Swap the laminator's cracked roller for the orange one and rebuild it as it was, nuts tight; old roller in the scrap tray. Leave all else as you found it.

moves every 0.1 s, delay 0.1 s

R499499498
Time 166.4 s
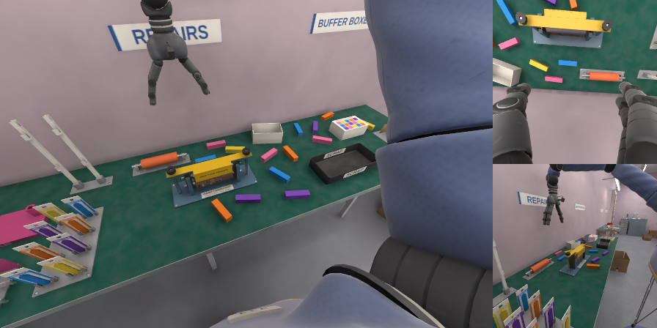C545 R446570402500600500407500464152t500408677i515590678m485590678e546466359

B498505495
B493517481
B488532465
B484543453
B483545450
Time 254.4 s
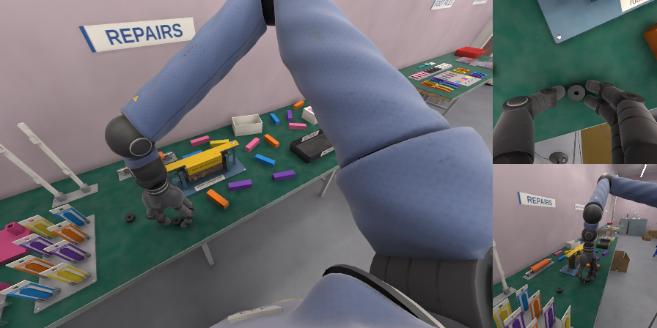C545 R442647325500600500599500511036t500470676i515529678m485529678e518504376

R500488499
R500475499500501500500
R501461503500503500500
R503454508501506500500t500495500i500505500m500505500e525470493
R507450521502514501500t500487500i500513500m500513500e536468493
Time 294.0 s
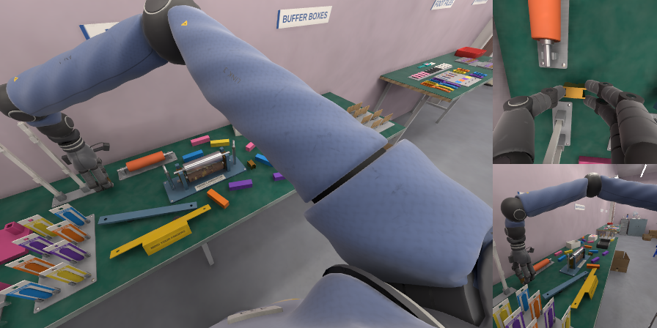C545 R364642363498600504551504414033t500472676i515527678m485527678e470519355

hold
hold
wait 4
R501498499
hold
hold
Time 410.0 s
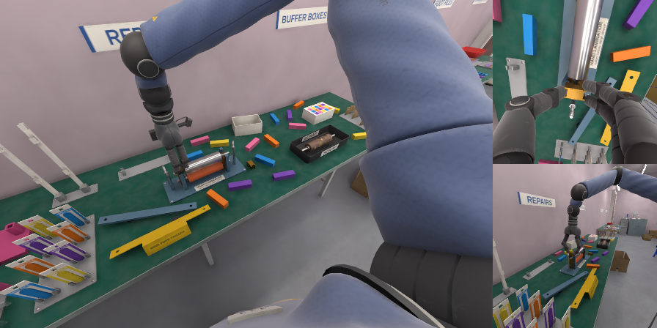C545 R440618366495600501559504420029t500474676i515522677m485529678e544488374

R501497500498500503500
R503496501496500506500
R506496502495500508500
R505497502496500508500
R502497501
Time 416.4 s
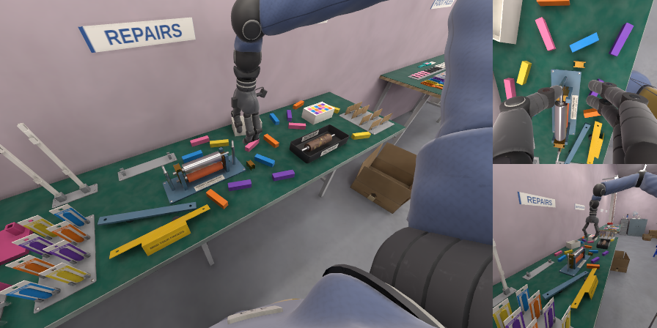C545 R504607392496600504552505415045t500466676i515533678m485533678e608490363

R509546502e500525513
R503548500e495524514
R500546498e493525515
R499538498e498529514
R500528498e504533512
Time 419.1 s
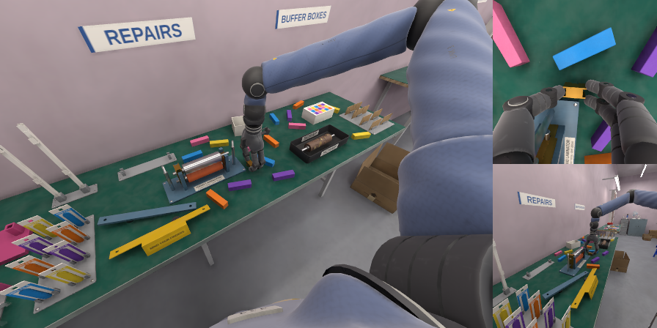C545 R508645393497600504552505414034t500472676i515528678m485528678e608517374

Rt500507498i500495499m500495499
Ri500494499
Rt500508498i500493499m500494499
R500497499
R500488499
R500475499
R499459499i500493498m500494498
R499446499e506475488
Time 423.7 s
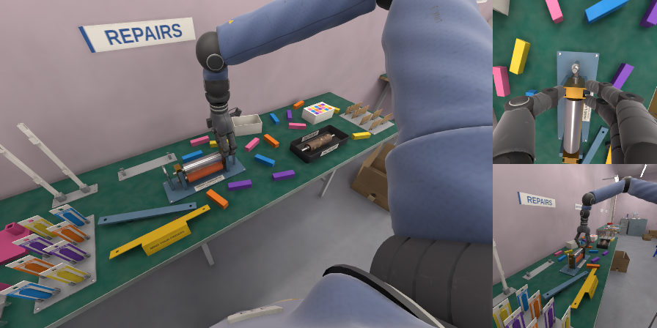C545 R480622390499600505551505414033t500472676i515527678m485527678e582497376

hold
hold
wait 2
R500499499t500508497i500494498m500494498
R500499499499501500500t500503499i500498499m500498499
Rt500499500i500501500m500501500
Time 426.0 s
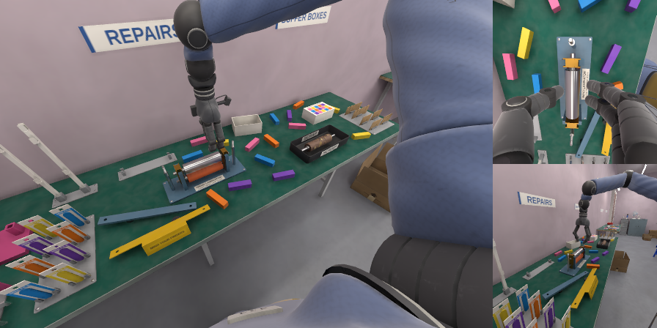C545 R467606378497600503545504411037t500470676i515529678m485529678e570488373

R448502450498506502500i500501500m500501500e452503505
R447502449498507502500i500501500m500501500e450505504
R447501450498507502500e449505502
R448502451497507502500e448506500
R449506452497507503500e449509499
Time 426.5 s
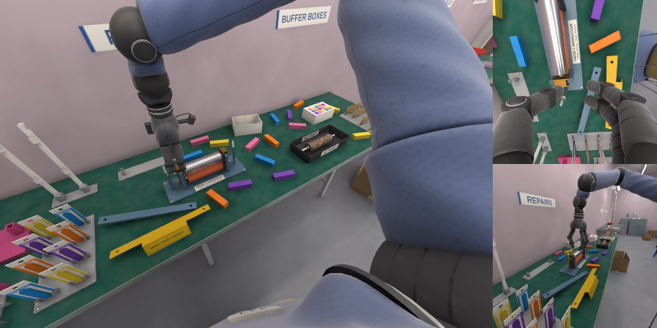C545 R440607352495600501534503406039t500468676i515530678m485530678e542488374

R455514457498506503500
R462523464498505502500
R473534474
R481541482499502501500
R490545489e481532509
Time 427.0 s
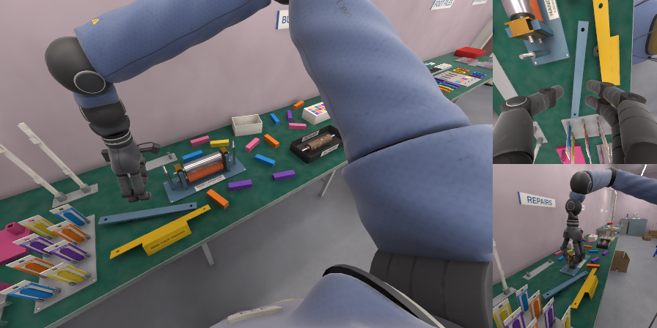C545 R420620334493600498525500403039t500468676i515530678m485530678e519499374

R496544495500501501500e487529508
R499535498e493524507
R500524498500500501500e497519506
R500511499
hold
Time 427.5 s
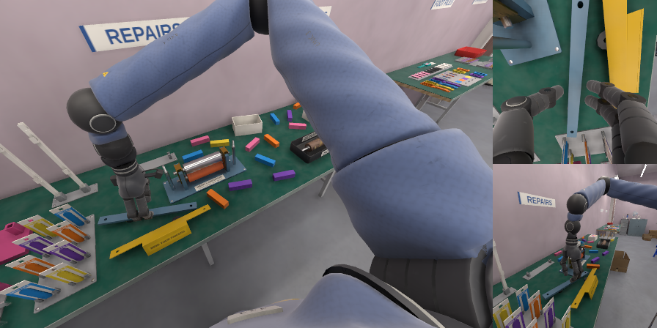C545 R418637332492600498524500403039t500468676i515530678m485530678e515509376

R500500499
hold
hold
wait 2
R500506499
R501514499500500499500
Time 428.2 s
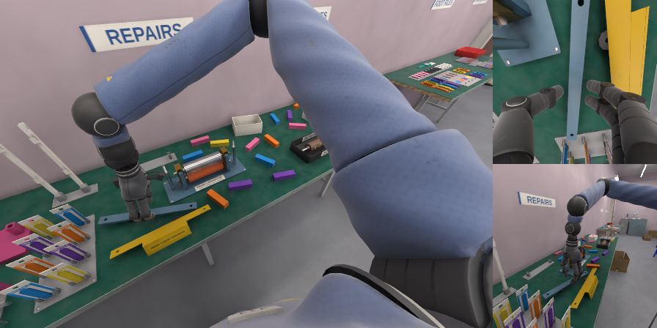C545 R418639332492600498524500403039t500468676i515530678m485530678e515510377

R500518499
R499515499
R500509499
R500502499
hold
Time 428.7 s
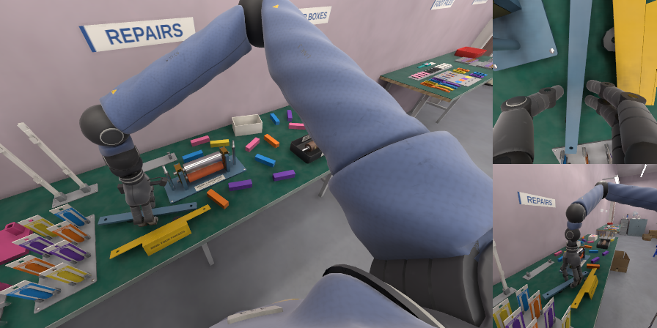C545 R419646332493600498524499403039t500468676i515530678m485530678e513515378

Rt500504500i500496500m500497500
Rt500511500i500489500m500489500
Rt500511500i500489500m500489500
Rt500503500i500498500m500498500
Rt500510496i500492497m500493497
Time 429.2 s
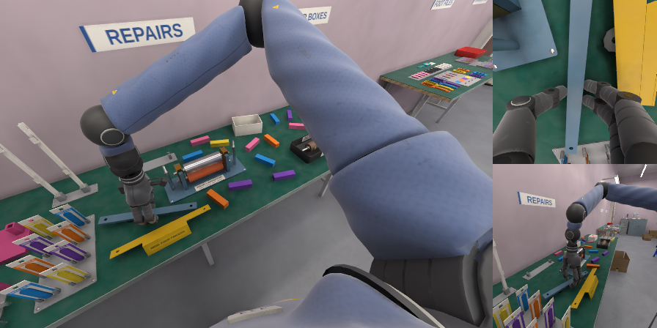C545 R419646332493600498524500403025t500476677i515523678m485523678e513515378

Rt500520491i500485494m500485494
Rt500525488i500480492m500480492
Rt500524489m500481493
Rt500524490i500480493m500480493
hold
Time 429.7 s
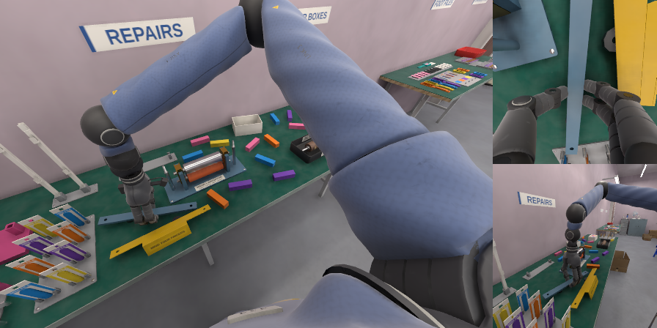C545 R419646332493600498524500403022t500478675i515522677m485522677e513515378

hold
R500487499
R500474499e506482496
R500458500e510471493
R503447503
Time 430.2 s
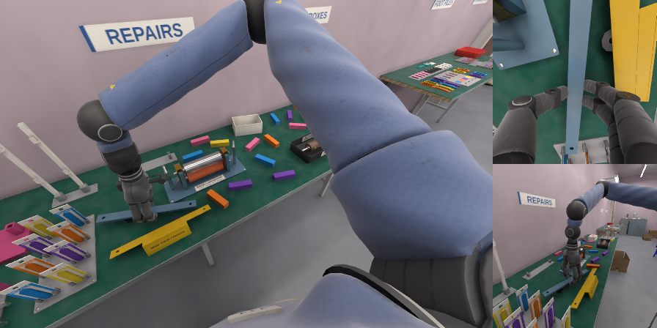C545 R419639332492600498524500403022t500478675i515522678m485522677e515508376

R510441511501498499500
R519442520501496498500
R529449532501493498500e544467495
R537460542501492498500e551473497
R543470549501491497500e553480499
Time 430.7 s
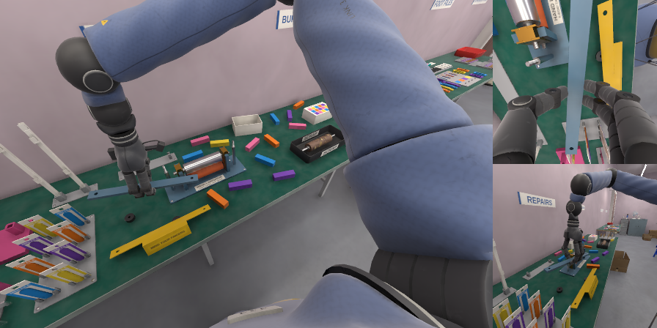C545 R429612343494600499531501405022t500478675i515522678m485522677e536490374

R546477551501490497500e551486498
R546480551501490497500e548489497
R544482548501491497500e543491496
R537488541501492497500e533494497
R529497532502494498500e524500499
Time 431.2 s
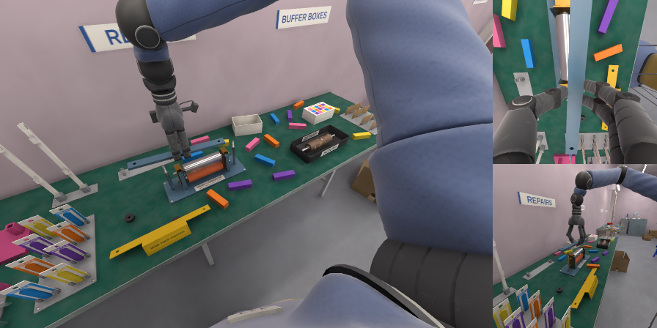C545 R452601369498600499547500412022t500478675i515522678m485522677e560484372

R519511521502496498500e513507503
R512521513501497498500e504512506
R505524506e499514508
R501520501e498513507
R500511499e499509505
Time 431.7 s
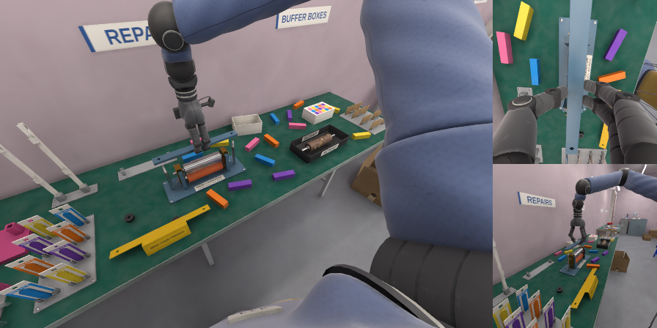C545 R460609378500600499552499415022t500478675i515522678m485522677e563489374

R499502498e500504502
Re501501501
hold
hold
hold
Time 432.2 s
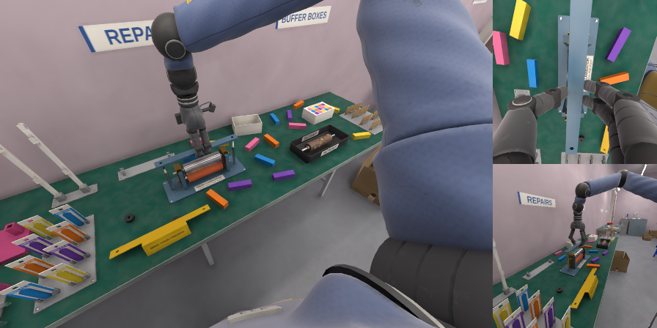C545 R460611378500600500552500415022t500478675i515522678m485522677e562490375

R500498499
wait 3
R499499499i500479492
R500501499499500500500
R500503499
R500502499
R500501499
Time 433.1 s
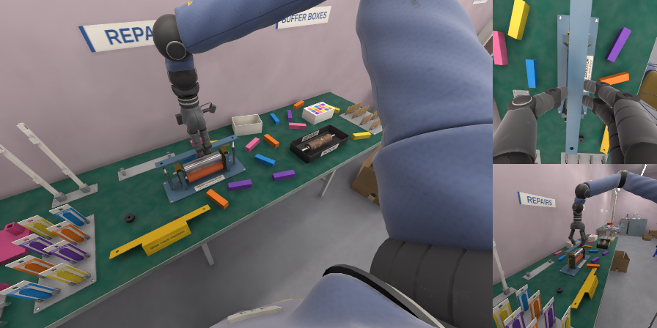C545 R460613378500600499552499415022t500478675i515522678m485522677e562491375

R500501498
R499502498
R499502499
R499502499
R500503499
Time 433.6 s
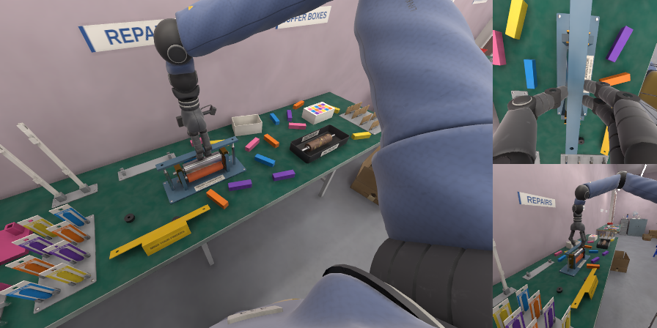C545 R460614378500600499552499415022t500478675i515522678m485522677e562492376

R500503499
R500503499
R499503498
R499504498
R500504499
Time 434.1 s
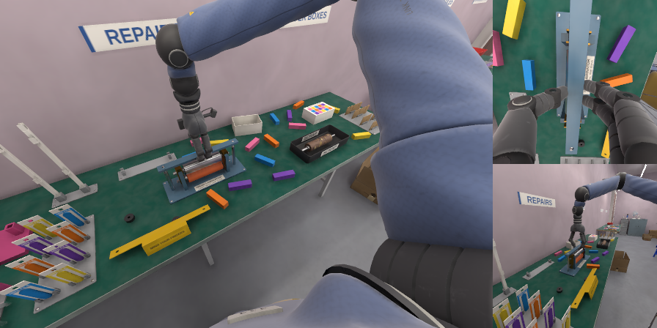C545 R460617378500600499552499415022t500478675i515522678m485522677e562494377

R500504499
R500503499
R499503498
R499502498
R499502499
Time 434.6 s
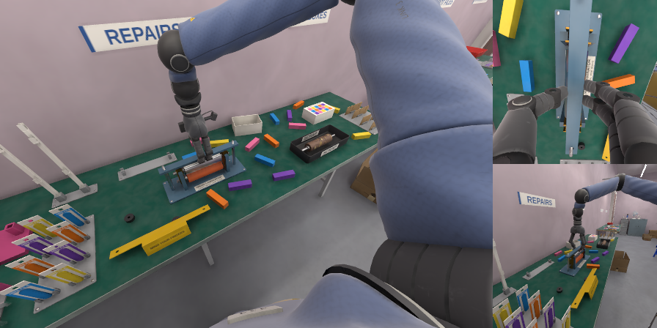C545 R460620378500600499552499415022t500478675i515522678m485522677e561495377

R500501499
R500498499
hold
R499498499
hold
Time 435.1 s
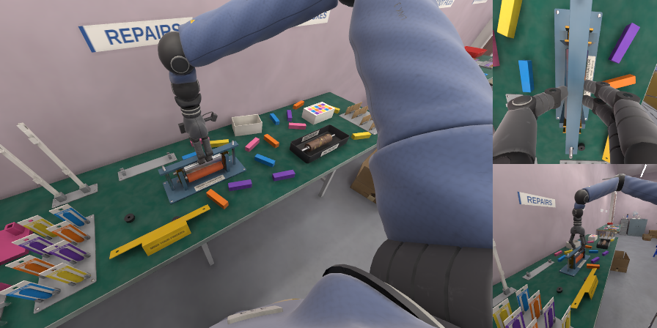C545 R460620378500600499552499415022t500478676i515522678m485522677e561496378

hold
hold
Rt500522491i500480492m500481493
R499499499t500511496i500490497m500491497
Rt500499500i500500501m500500501
Rt500499500i500502500m500502500
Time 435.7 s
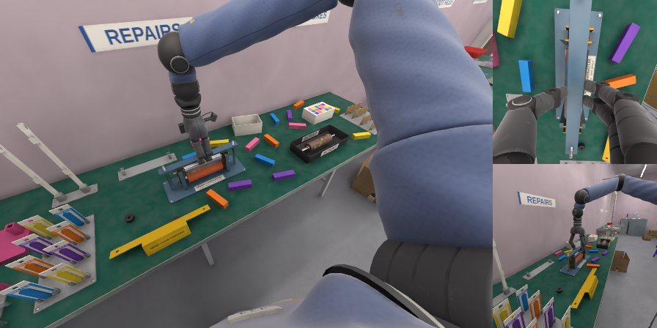C545 R460620378500600499552499415024t500476676i515522678m485522678e561496378

Rt500498500i500503500m500503500
Rt500497499i500504499m500504499
Rt500495500i500506500m500505500
Rt500495500
Rt500496501m500503501
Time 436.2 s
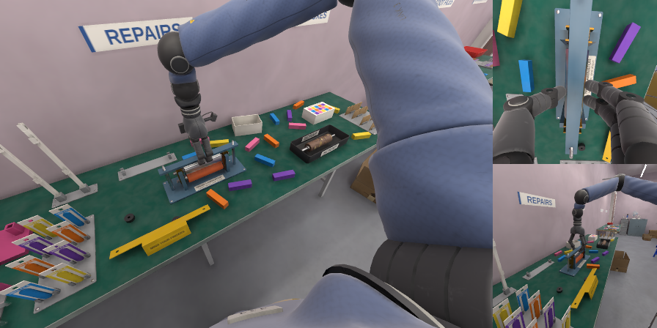C545 R460620378500600499552499415035t500471676i515529678m485528678e561496378

hold
hold
R500488498
R500476498
R498468495500500499500
R496468489499500499500t500496500i500504500m500504500
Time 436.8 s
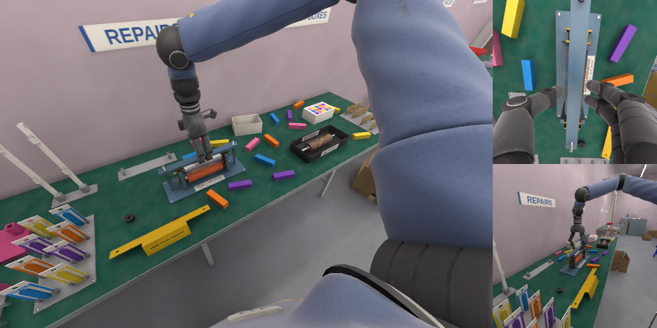C545 R460614378500600499552499415038t500469677i515530678m485530678e562492375

R491476480497500498500t500488500i500512500m500513500
R488488469495500497500m500512500e483493497
R482501456494500496500t500492500e472499500
R479509446493500495500e465506503
R477514438491500495500e459514505
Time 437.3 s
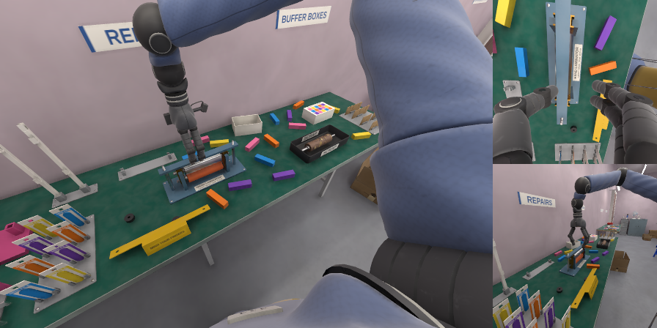C545 R454608363505600492552491415061t500457677i515541678m485541678e551488374

R475516434490500495500i500501500e456518506
R475517433490500495500e454521505
R475518433491500495500
R477523440492500495500
R481529450492500496500
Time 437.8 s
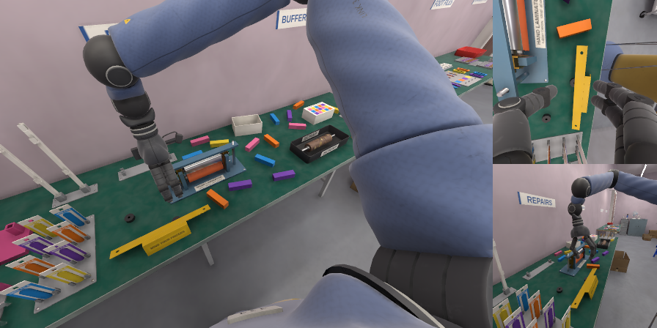C545 R442617329515596477550473418063t500457677i515542678m485542678e527498376

R487534465494500498500
R492537478496500499500e479531506
R496532488
R498523494
R500512498
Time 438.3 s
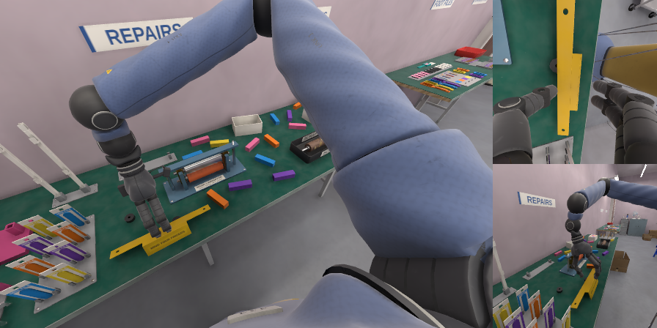C545 R437634315518594470549465420063t500457677i515542678m485542678e516512378

hold
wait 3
R499499499
hold
hold
R499507499
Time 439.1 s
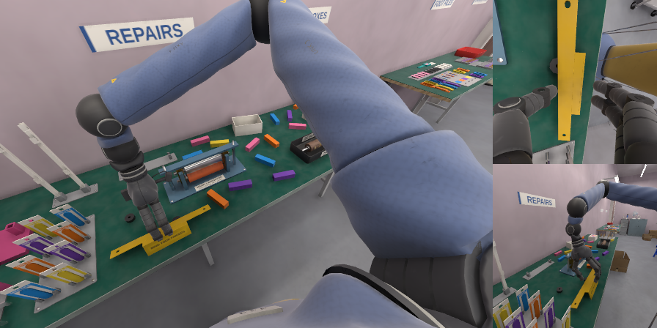C545 R437636316518594470549465420063t500457677i515542678m485542678e516513378

R499514499
R499518499
R499515499501500500500
R500509498
hold
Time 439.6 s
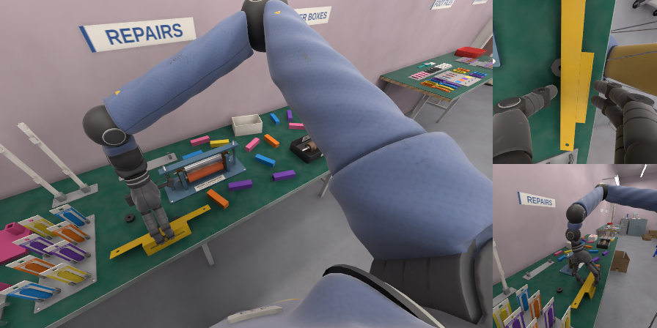C545 R437644315518594471549466420063t500457677i515542678m485542678e514518379

hold
Rt500504500i500496500m500495500
Rt500512500i500488500m500488500
Rt500512500m500488500
Rt500501500i500499500m500498500
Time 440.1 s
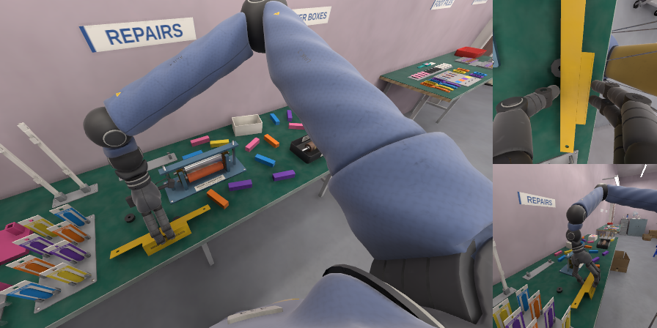C545 R437644315518594471549466420049t500464677i515535678m485535679e514518379

Rt500506498i500497499m500495498
Rt500516495i500490497m500488496
Rt500524492i500483495m500482495
hold
Rt500523493i500482496m500481495
hold
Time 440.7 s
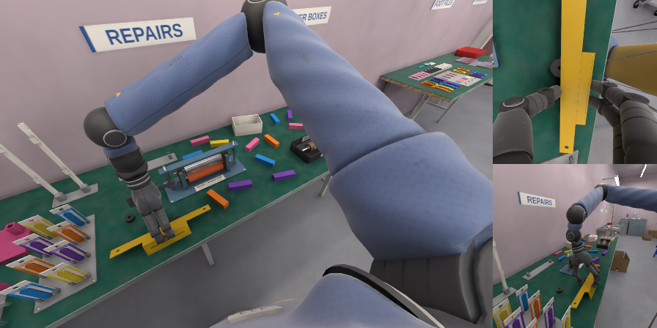C545 R437644315518594471549466420046t500465676i515534678m485534678e514518379

hold
R499487499
R500474500
R500458501e511471494
R501447504501500500500e516462492
R506441514503500501500e525458491
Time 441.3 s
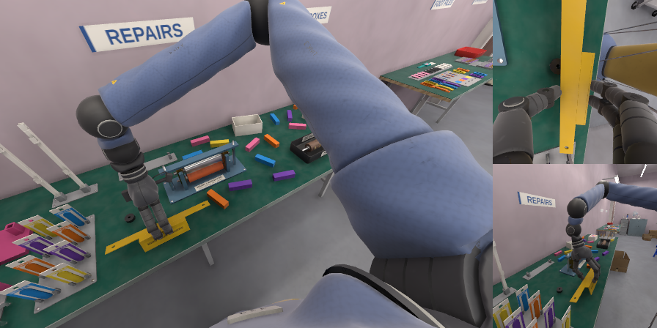C545 R437631316518594471549466420046t500465676i515534678m485534678e518507377

R511443526505500503500e535458492
R517454541508500505500e543462493
R522465553510500506500e549469494
R526476562512500506500e553477496
R527482565513500507500e554483496
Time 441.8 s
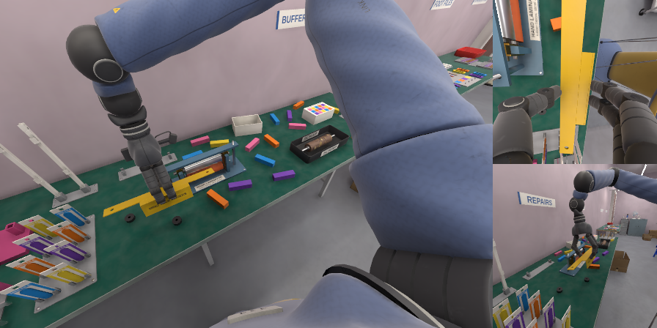C545 R445607336509598484551481416046t500465676i515534678m485534678e542488374

R527485565513500507500e553488497
R527486563513500507500e552492497
R523491554512500506500e543498498
R518500543510500505500e533504500
R511512529507500503500
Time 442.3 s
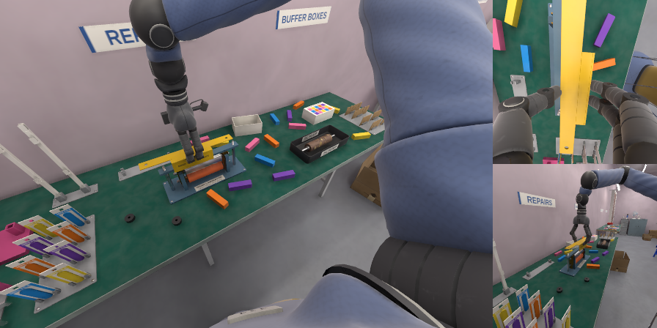C545 R458602368497600504552505415046t500465676i515534678m485534678e566486372

R507522518505500502500
R502526508503500501500
R501523502
R500512498
R500503498
